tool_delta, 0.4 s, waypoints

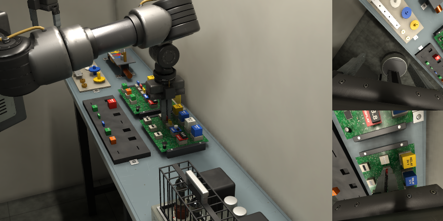R -14 718 1291, 1 100 0, 93 -1 36, 4. L -434 532 1609, 0 100 0, 79 0 -61, 110. Base. Camera 1619, -1 48 88, 100 2 0

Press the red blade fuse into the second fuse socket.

R499500506501500500496 L503501501500500500500
